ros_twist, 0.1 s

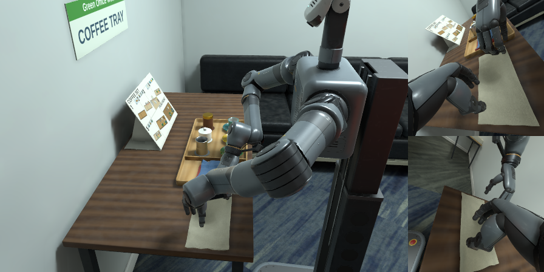R 336 45 89, -4 2 -100, 41 91 1, 46, tips 16 16 123, 26 78 125, 6 78 125, -15 78 121. L 425 194 89, -5 -2 -100, -42 91 0, 46, tips 17 -15 124, 26 -77 125, 6 -78 125, -15 -79 121. Base. Camera 260 1018 868, 15 -86 -49, -99 -16 -2

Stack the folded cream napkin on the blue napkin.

right_twist: {linear: {x: -0.006, y: 0.052, z: -0.015}, angular: {x: 0.03, y: -0.02, z: 0.59}}
right_gripper: {position: 0.046}
right_thumb: {thumb_x: 0.000, thumb_y: 0.000, thumb_z: 0.000}
right_index: {index_x: 0.000, index_y: 0.000, index_z: 0.000}
right_middle: {middle_x: 0.000, middle_y: 0.000, middle_z: 0.000}
right_ring: {ring_x: 0.000, ring_y: 0.000, ring_z: 0.000}
left_twist: {linear: {x: 0.021, y: -0.050, z: -0.007}, angular: {x: -0.01, y: 0.00, z: -0.58}}
left_gripper: {position: 0.046}
left_thumb: {thumb_x: 0.000, thumb_y: 0.000, thumb_z: 0.000}
left_index: {index_x: 0.000, index_y: 0.000, index_z: 0.000}
left_middle: {middle_x: 0.000, middle_y: 0.000, middle_z: 0.000}
left_ring: {ring_x: 0.000, ring_y: 0.000, ring_z: 0.000}
cmd_vel: {linear: {x: 0.000, y: 0.000}, angular: {z: 0.00}}
